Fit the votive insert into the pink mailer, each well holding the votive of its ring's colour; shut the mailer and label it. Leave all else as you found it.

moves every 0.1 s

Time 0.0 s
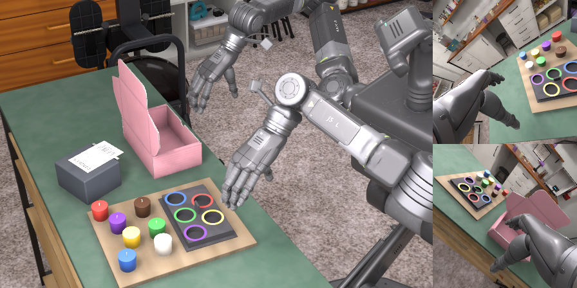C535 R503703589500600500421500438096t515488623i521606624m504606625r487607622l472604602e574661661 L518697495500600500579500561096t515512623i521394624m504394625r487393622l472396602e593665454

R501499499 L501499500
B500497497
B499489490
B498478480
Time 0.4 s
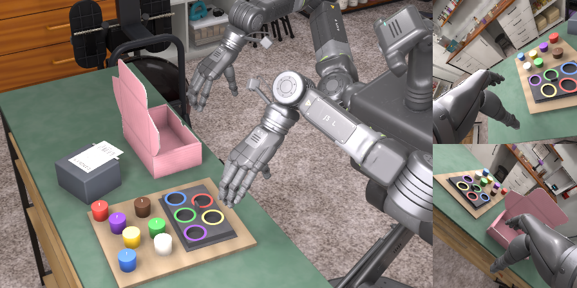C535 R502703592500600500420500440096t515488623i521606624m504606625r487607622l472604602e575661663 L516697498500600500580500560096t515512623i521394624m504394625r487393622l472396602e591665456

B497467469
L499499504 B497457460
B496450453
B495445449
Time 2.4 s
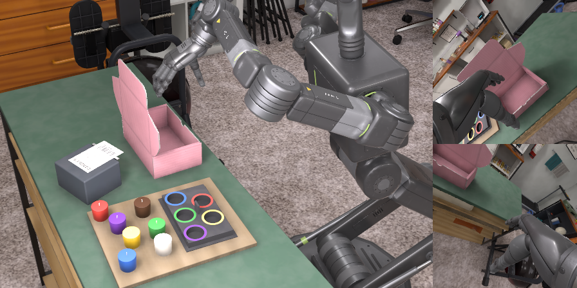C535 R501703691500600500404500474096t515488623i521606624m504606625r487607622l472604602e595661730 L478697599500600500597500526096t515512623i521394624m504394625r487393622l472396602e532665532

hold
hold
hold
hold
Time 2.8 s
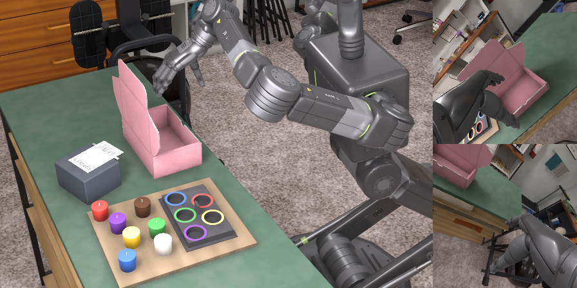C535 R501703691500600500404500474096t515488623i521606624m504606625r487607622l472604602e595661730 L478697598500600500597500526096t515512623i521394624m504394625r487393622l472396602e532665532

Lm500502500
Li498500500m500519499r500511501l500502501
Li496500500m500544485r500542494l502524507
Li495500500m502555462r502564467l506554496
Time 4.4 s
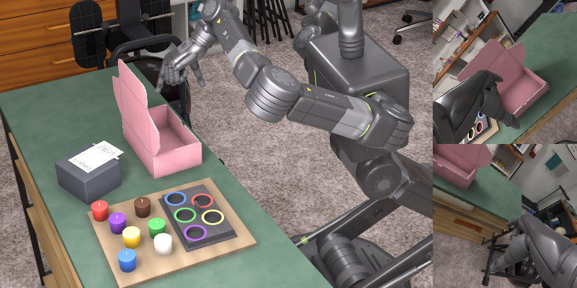C535 R501703691500600500404500474071t515488623i516604624m506544580r490540572l479538570e595661730 L479697598500600500597500526072t515512623i516394624m506456574r490460566l479461559e532665532

Rm500499494l500501483
Rm500500495r500500498
Rr500501496l501500497
R498498500499500501500
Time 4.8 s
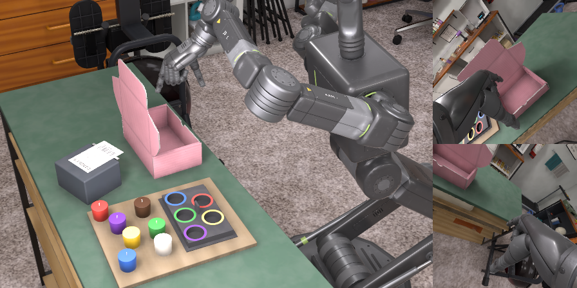C535 R501703691500600500404500474072t515488623i516605624m506544575r490540568l479539560e595661730 L478697598500600500597500526072t515512623i516394624m506456574r490460566l479461559e532665532

R494498500496499502500r500500498
R489498502493499503500r500500499e493516510
R485498503491498504500e489523514
R479497503489498505500e486528517
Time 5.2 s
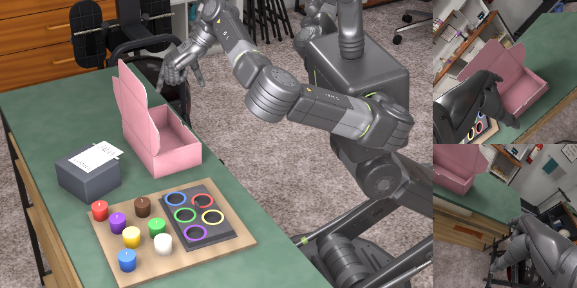C535 R496703692496599490404493472072t515488623i516605624m506544574r490540566l479539560e593666733 L479697598500600500597500526072t515512623i516394624m506456574r490460566l479461559e532665532

R474497502487497506500e481532518
R469499501486496507500e475536517
R464500500485495508500e469539516
R459501496484494508500e462541514
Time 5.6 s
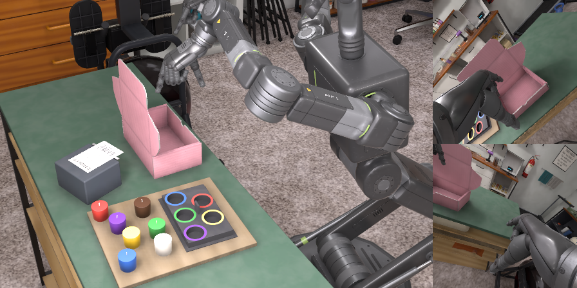C535 R483703692488595471407479470072t515488623i516605624m506544574r490540566l479539560e584679739 L478697598500600500597500526072t515512623i516394624m506456574r490460566l479461559e532665532

R455502491485494508500e456539510
R451503485486493508500e450536505
R448502478488492507500e446532500
R446501471490492507500e440525494
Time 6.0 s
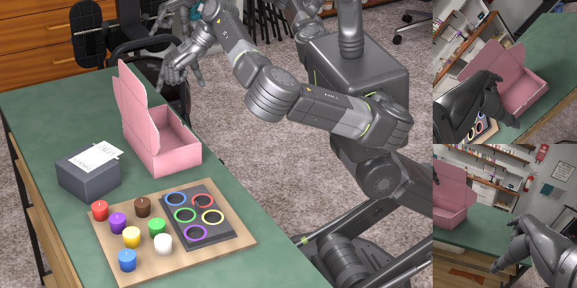C535 R463704685484586452413465466072t515488623i516605624m506544574r490540566l479539560e565693742 L478698598500600500597500526072t515512623i516394624m506456574r490460566l479461559e532665532

R447499463493492508500
R448496457495491508500
R450493452498491508500e440505477 Le500500502
R453489449500492509500e442495473
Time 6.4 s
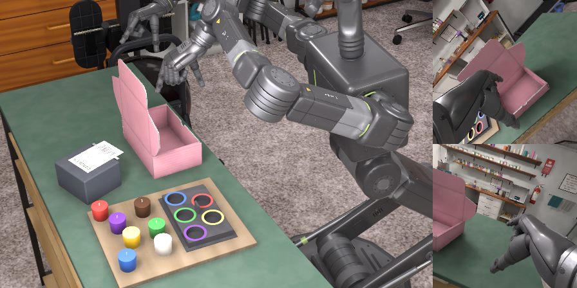C535 R443703668482582445422455458072t515488623i516606624m506544574r490540566l479539560e540699735 L478697598500600500597500526072t515512623i516394624m506456574r490460566l479461559e532665532

R458484447503493510500e448487470
R462482447505493510500e453483468
R467479449506494510500e459478467
R472477453507495511500e467475468
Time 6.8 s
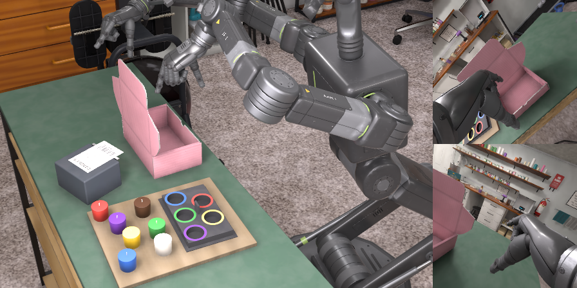C535 R428696648477583449432448447072t515488623i516606624m506544574r490540566l479539560e521693723 L478698598500600500597500526072t515512623i516394624m506456574r490460566l479461559e532665532

R477476458508497511500e472476469
R482477463508497510500e478475471
R485479469508498509500e484478475
R489480475506499508500e487481479
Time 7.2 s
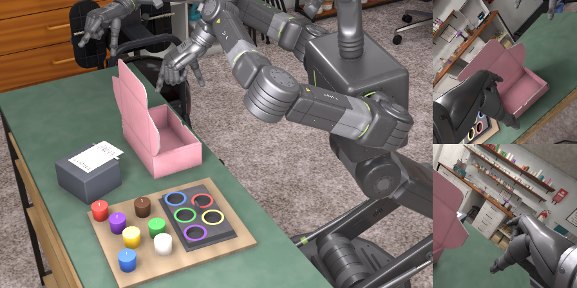C535 R420688635468584456441446439072t515488623i516606624m506544574r490540566l479539560e512683712 L478697598500600500597500526072t515512623i516394624m506456574r490460566l479461559e532665532

R492484481505499507500e491487482
R496488487e494490488
R499493493502500502500
hold
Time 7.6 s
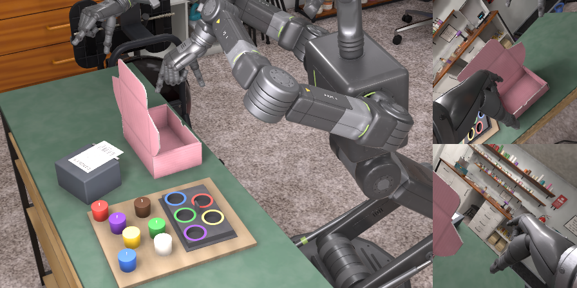C535 R418685631464584460444446437072t515488623i516606624m506544574r490540566l479539560e510678707 L478697598500600500597500526072t515512623i516394624m506456574r490460566l479461559e532665532

hold
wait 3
R502498499
R503497498
hold
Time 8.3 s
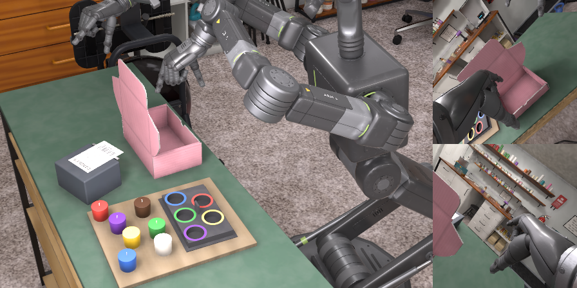C535 R418684631464584460444446437072t515488623i516606624m506544574r490540566l479539560e510678707 L478698598500600500597500526072t515512623i516394624m506456574r490460566l479461559e532665532

hold
hold
L506499490t500496501i500503501
L512499479t500491502i500509502
L520499464t500489501i500511501
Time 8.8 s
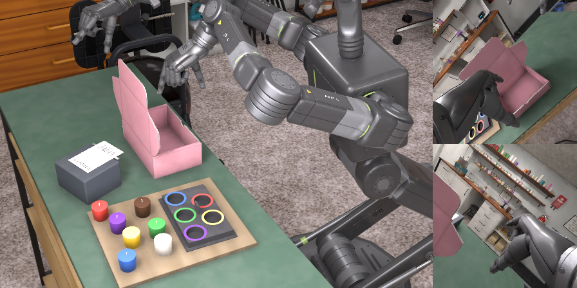C535 R418684631464584460444446437072t515488623i516606624m506544574r490540566l479539560e510678707 L480698595500600500597500526066t515508624i516398625m506456574r490460566l479461559e533665529

L525498454t500487500i500512500e519501456
L528498448t500490500i500511500
L529498447t499489500i499512500
L529499447t500487500i500513500
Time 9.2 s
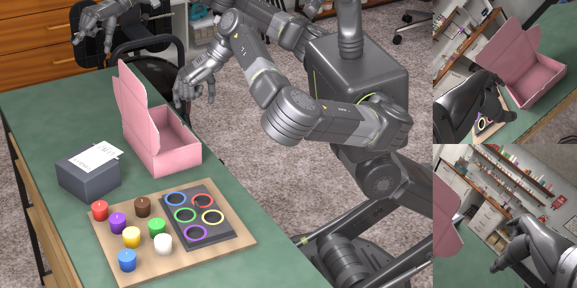C535 R418684630464584460444446437072t515488623i516606624m506544574r490540566l479539560e510678707 L490697577499600500597501526044t515494625i515414626m506456574r490460566l479461559e541667510

L528500448t500495500i500504500r500500499
L526500447t501483498i501515498m500500497r500500497l500499498
L520501446t500499500i500503500m501500500r500500499l500499500e538512460
L503505448t500498500m500500501r500500501l500500501
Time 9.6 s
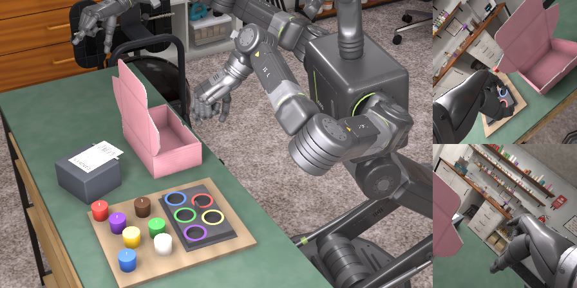C535 R418684631464584460444446437072t515488623i516606624m506544574r490540566l479539560e510678707 L499698556500600500597500526023t515480624i516428625m506456573r490460565l479461558e555672493

L484510452
L466514462
L455516471
L449516478
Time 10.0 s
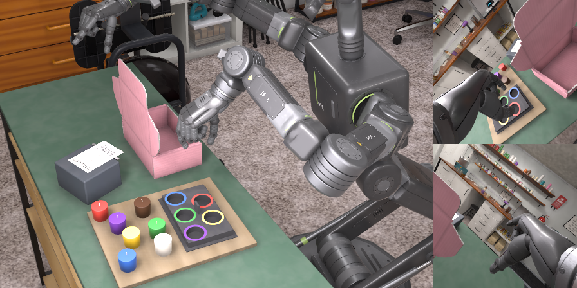C535 R418684630464584460444446437072t515488623i516606624m506544574r490540566l479539560e510678707 L489703541500600500597500526028t515483624i515424625m506456575r490460566l479461560e559678487

L448515480e482510510
L448515480e481508512
L448515480e480508514
L448516480e477510517
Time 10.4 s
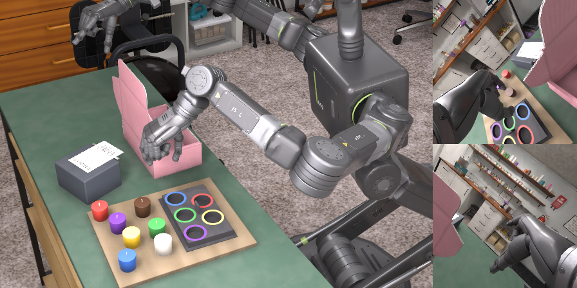C535 R418684631464584460444446437072t515488623i516606624m506544574r490540566l479539560e510678707 L468709533501600500597499526028t515483624i515424625m506456575r490460566l479461560e552682492

L448516481e476508520
L448516480
L448516481
L449516481
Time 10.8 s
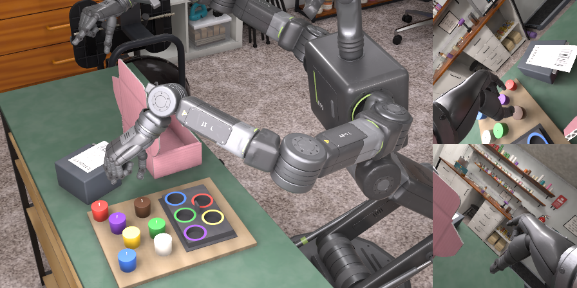C535 R418684630464584460444446437072t515488623i516606624m506544574r490540566l479539560e510678707 L448715525501600500597499526028t515483624i515424625m506456575r490460566l479461560e542685500

L453518483
L468520489500499501500
L484519495
L496512499
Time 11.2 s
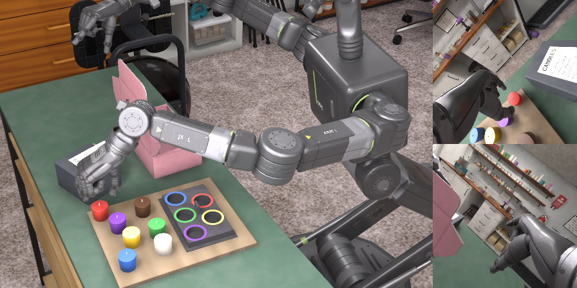C535 R418684631464584460444446437072t515488623i516606624m506544574r490540566l479539560e510678707 L434723520501600500596499527028t515483624i515424625m506456575r490460566l479461560e534689510

L500504500
hold
hold
hold
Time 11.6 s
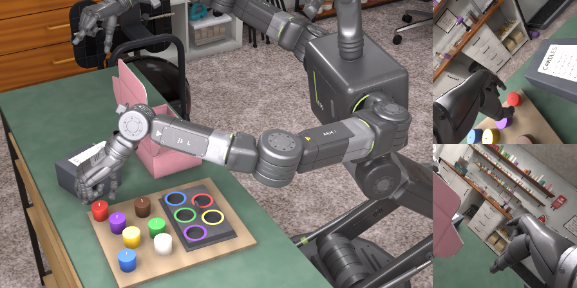C535 R418684631464584460444446437072t515488623i516606624m506544574r490540566l479539560e510678707 L434725520500600500596500527028t515483624i515424625m506456575r490460566l479461560e534690510

hold
hold
L503498500
hold
hold
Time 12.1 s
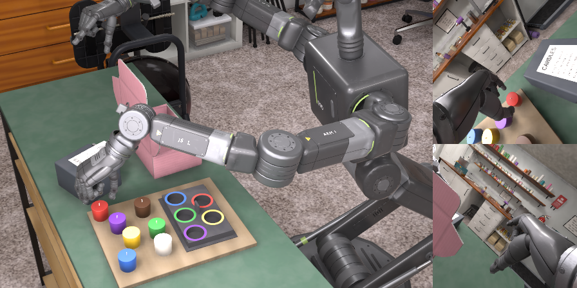C535 R418684631464584460444446437072t515488623i516606624m506544574r490540566l479539560e510678707 L434725520500600500596500527028t515483624i515424625m506456575r490460566l479461560e534690510

hold
L501507499
L500515500t500498500i500503500
L500521500t500495500i500505500
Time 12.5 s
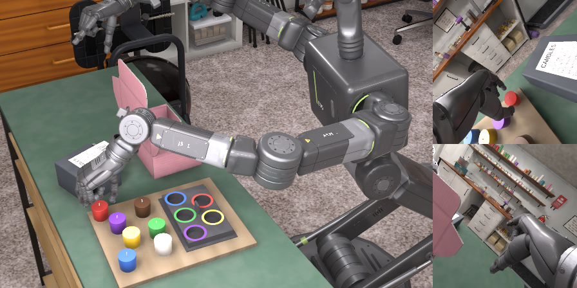C535 R418684631464584460444446437072t515488623i516606624m506544574r490540566l479539560e510678707 L434728520500600500596500527027t515482624i515425625m506456575r490460566l479461560e534692510

L501519500
L502512499t500495500i500505500
Lt500496500i500505500
Lt499500500i500501500
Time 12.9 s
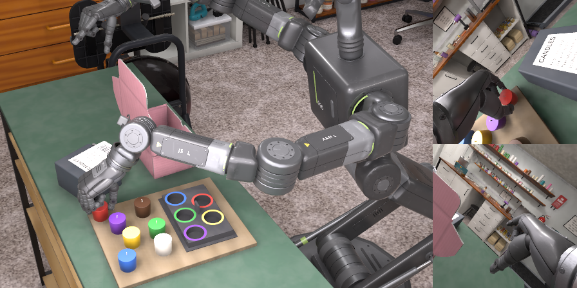C535 R418684631464584460444446437072t515488623i516606624m506544574r490540566l479539560e510678707 L434733520500600500596500527021t515479625i515429626m506456575r490460566l479461560e534695509

L501497500t500496499i500504499m500500499r500500499l500500499
L501489500t501491498i501509498m500500497r500500497l500500497e499492504
L503478500t501488497i501511497l501500497
L511466501t501489498m500500497r500500497
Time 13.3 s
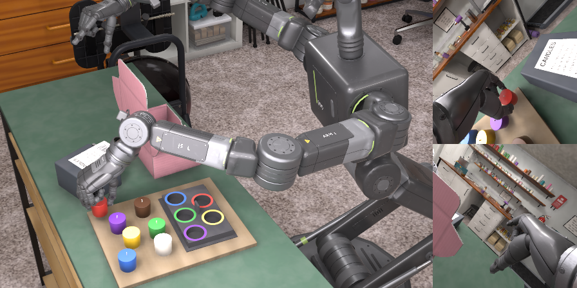C535 R418684631464584460444446437072t515488623i516606624m506544574r490540566l479539560e510678707 L434728520500600500596500527020t515477624i516430625m506456572r490460564l479461557e534692509

L523463503t501489498i501512498m500500497r500500497l501499497
L538472505m500500497
L550486506i501511498m500500497r500500497e531495463
L558497507m500500497r500500497l500500498e535499461
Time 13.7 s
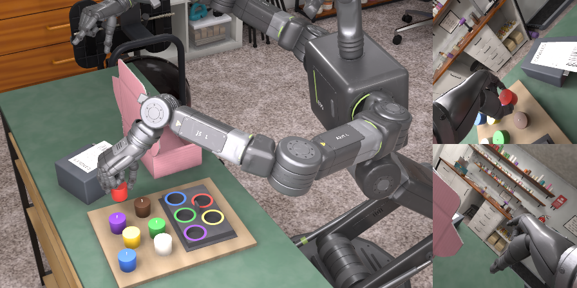C535 R418684631464584460444446437072t515488623i516606624m506544574r490540566l479539560e510678707 L449719522499600500596501527020t515478624i515430625m506456568r491460560l479460554e542688500

L559500508e536500465
R501498499500500501500 L558500509m500500497r500499497l500500498e535501470
R501498500 L558499509
L559499509t500488498m500500497l500499499
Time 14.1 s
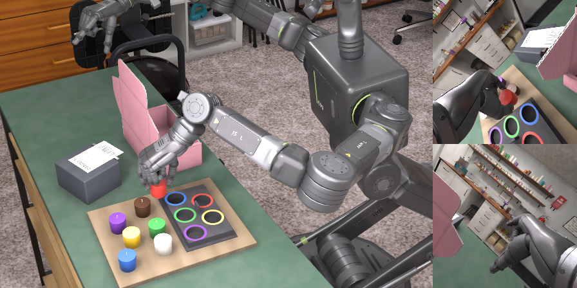C535 R418684630464584460445446437072t515488623i516606624m506544574r490540566l479539560e510678707 L471719526499600500596501527020t515478624i515430625m506456565r491459557l479460552e556688487

L558500509m500499498r499499499l500499499
L556504509
L550509508e528503485
L535515506r500499499l500499499
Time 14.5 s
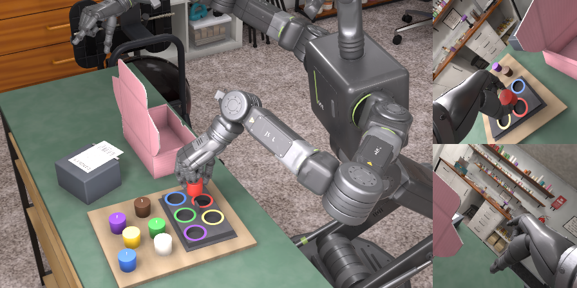C535 R418684630464584460445446437072t515488623i516606624m506544574r490540566l479539560e510678707 L491722529499600500596501527020t515477624i515430625m506455563r490458557l479459551e568689480

L518517503
L505513501
L501506500
L501500500500501500500
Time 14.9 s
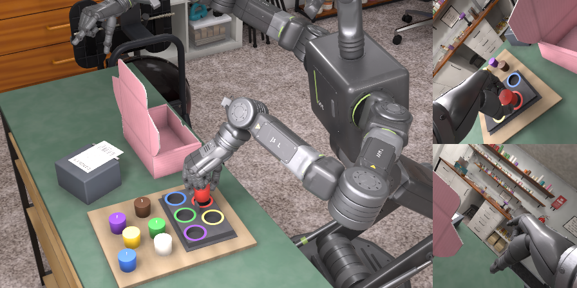C535 R418684630464584460445446437072t515488623i516606624m506544574r490540566l479539560e510678707 L493726529500600500596500527020t515477624i515430625m506455563r490458556l478458551e571691478

hold
hold
L501505501
L501511502
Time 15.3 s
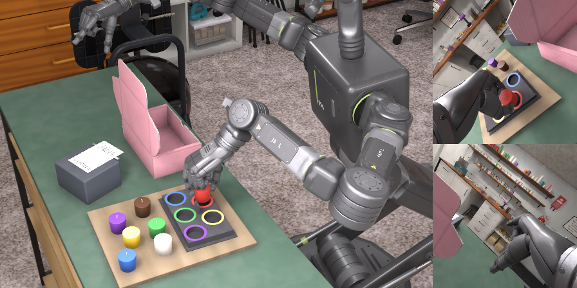C535 R418684630464584460445446437072t515488623i516606624m506544574r490540566l479539560e510678707 L493727530500600500597500526020t515477624i515430625m506455563r490458556l478458551e571691478

L501515502
L502513501
L501508500
hold
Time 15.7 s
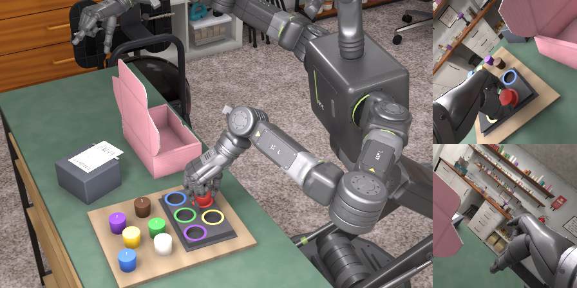C535 R418684630464584460445446437072t515488623i516606624m506544574r490540566l479539560e510678707 L493732530500600500597500526020t515477624i515430625m506455563r490458556l478458551e571694478

hold
hold
L501500500t501491498i501508498
Lt500497500i500503500
Lt500501500i500499500
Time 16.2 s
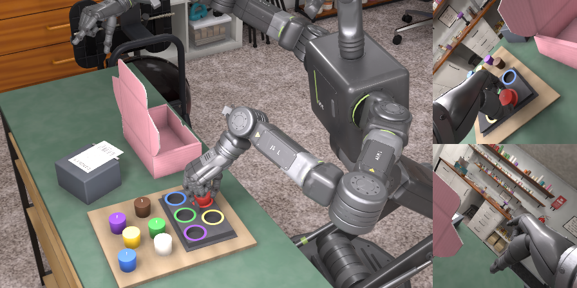C535 R418684630464584460445446437072t515488623i516606624m506544574r490540566l479539560e510678707 L493732530500600500597500526021t515478625i515429626m506455563r490458556l478458551e571694478

L501498499t500502500i500499500
L501490499t500502500i500498500
L500481498t500502500i500498500
L493474490t500504500i500495500m500500502r500501501l500501501
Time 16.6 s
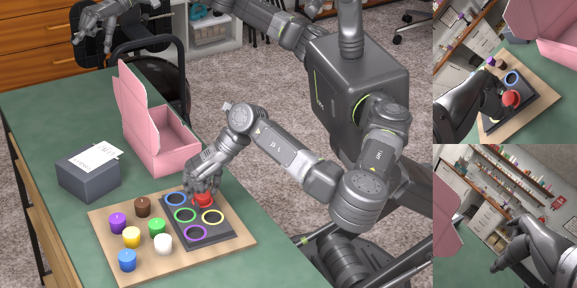C535 R418684630464584460445446437072t515488623i516606624m506544574r490540566l479539560e510678707 L493728529500600500597500526025t515481625i515426626m506455563r490458556l478458551e571693478

L484475479i500496500m500501505r500503503
L474484467m500500506r500502506l501502505e500496500
L469493460m500500506l501501504e498498501
L467498456m500500506l501502504e495501502
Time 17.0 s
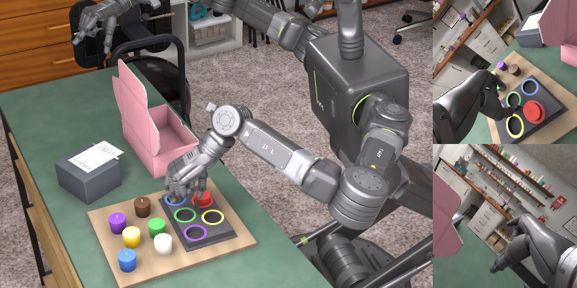C535 R418684630464584460445446437072t515488623i516606624m506544574r490540566l479539560e510679707 L483723517500600500597500526029t515484625i515423626m506456570r490460562l479460555e571691478

L466499456r500500502l501502503e493502503
L467500456m500501503r500500502l500501503
L467499457r500500502l500500502
L466499457r500500502
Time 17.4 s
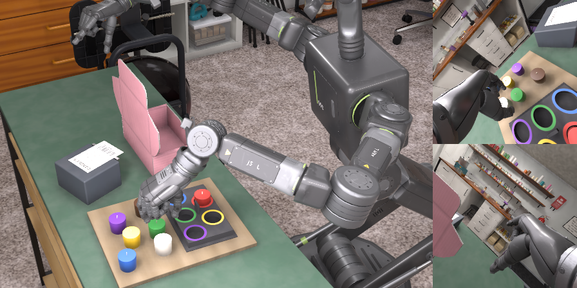C535 R418684630464584460445446437072t515488623i516606624m506544574r490540566l479539560e510678707 L470723500500600500597499526029t515484625i515423626m506457574r490460564l479462558e567691480

L466500457r500500502l500499501
L467500457
L469500460
L478504472l500500501
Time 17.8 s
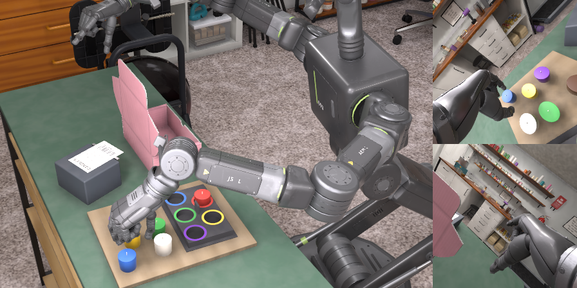C535 R418684630464584460445446437072t515488623i516606624m506544574r490540566l479539560e510678707 L457723484500600500597500526029t515484625i515423626m506457574r490460566l478461559e558692485

L487508483
L495507493
hold
hold
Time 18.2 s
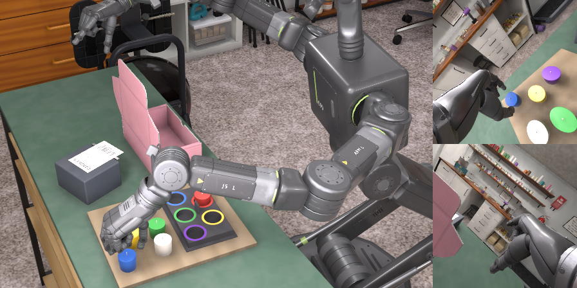C535 R418684630464584460445446437072t515488623i516606624m506544574r490540566l479539560e510678707 L454725481500600500597500526029t515484625i515423626m506457574r490460566l478461560e555693487

hold
hold
L501507500
L501514500t500497500i500503500e501504499
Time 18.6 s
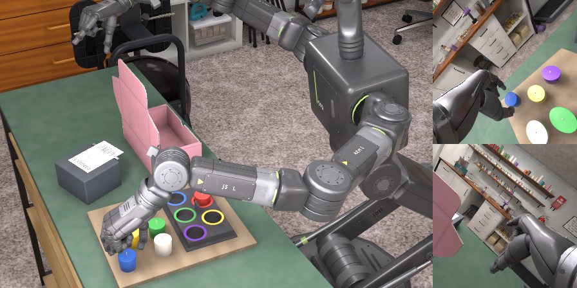C535 R418684630464584460445446437072t515488623i516606624m506544574r490540566l479539560e510678707 L454727481500600500597500526029t515484625i515423626m506457574r490460566l478461560e555694487

L501519500t500495500i500506500
L501517500t500495500
L501511500t500495500i500506500
Lt500495500i500506500
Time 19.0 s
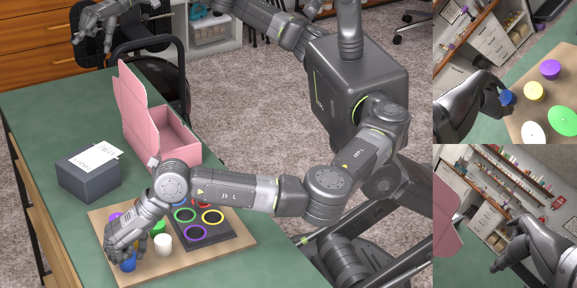C535 R418684630464584460445446437072t515488623i516606624m506544574r490540566l479539560e510678707 L454733481500600500597500526021t515479625i515429626m506457574r490460566l478461560e556696486

Lt500499500i500503500
L501497501t501495499i501506499m500500499r500500499l501500499
L501487501t501490498i501510497m500500497r500500497l501500497
L502475503t501488497i501512497
L507465513i501511497m500500497r500500497l501500497
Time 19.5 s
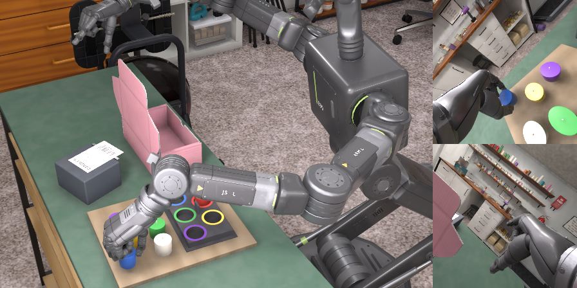C535 R418684630464584460445446437072t515488623i516606624m506544574r490540566l479539560e510678707 L454729481500600500597500526020t515478624i515430625m506457572r490460563l479461557e556694486

L513465526t501487497i502512497m500500497r500500497l501500497
L520475540m500500497
L524488550m500500497r500500497l500500498e513492493
L526497556m500500497r500500497l500500498
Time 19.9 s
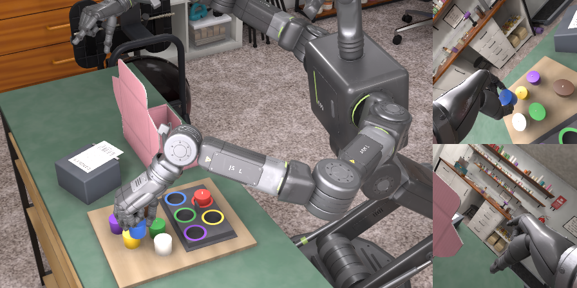C535 R418684630464584460445446437072t515488623i516606624m506544574r490540566l479539560e510678707 L460720495499600500597501526019t515478624i516430625m506457568r490460560l479461555e559690484

L526499558
L527500558m500500497r500499498l500499498
L526500557
L526502557e495494504
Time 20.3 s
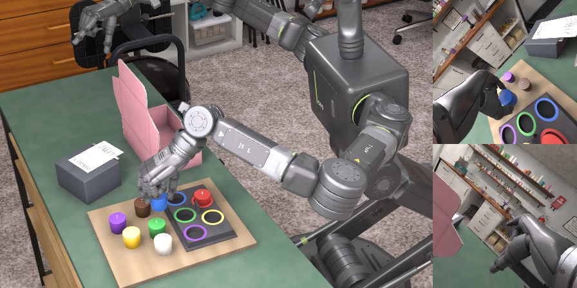C535 R418684630464584460445446437072t515488623i516606624m506544574r490540566l479539560e510678707 L470720517499600500597501526019t515478624i516430625m506457565r491460558l479460552e561689483

L524506552m500499498r499499499l500499499
L517513536
L509518518
L504515506m500499500r500498499l500499499
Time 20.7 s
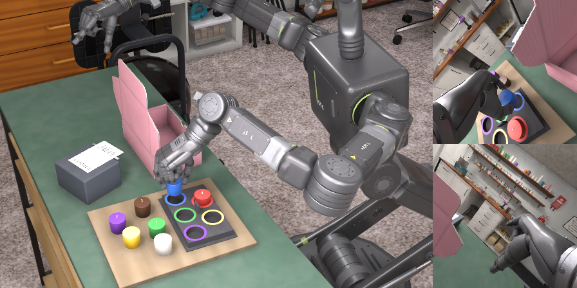C535 R418684631464584460445446437072t515488623i516606624m506544574r490540566l479539560e510678707 L477724532500600499597500526020t515478624i516430625m506456563r490459557l478459551e559689485

L502507501
L501500500501500500500
L501498499
hold
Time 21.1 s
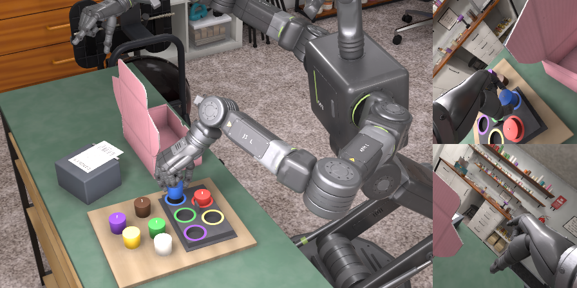C535 R418684630464584460445446437072t515488623i516606624m506544574r490540566l479539560e510678707 L477726532500600500597500526020t515478624i516430625m506455563r490457556l478458551e559690485

L501502499
L501507500
L502512500
L501513500
